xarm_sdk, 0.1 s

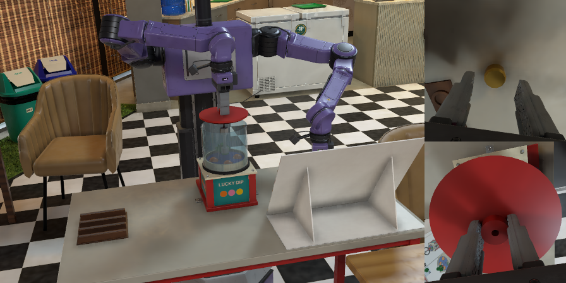R 461 -26 311, 1 0 -100, -100 1 -1, 31. L 473 295 47, 0 0 -100, -94 35 0, 51. Base. Camera 1896 -327 770, -92 17 -36, 20 98 -5
right.set_servo_cartesian([461.2, -25.8, 311.3, -179.7, 0.0, -90.8])
right.set_gripper_position(282)
left.set_servo_cartesian([473.4, 294.8, 46.6, 179.9, 0.0, -110.7])
left.set_gripper_position(457)
base.move(0.0, 0.0, 0.0)

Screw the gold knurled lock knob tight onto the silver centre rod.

right.set_servo_cartesian([461.2, -25.9, 308.9, -179.7, 0.0, -90.8])
right.set_gripper_position(192)
left.set_servo_cartesian([473.4, 294.8, 42.0, 179.9, 0.0, -110.7])
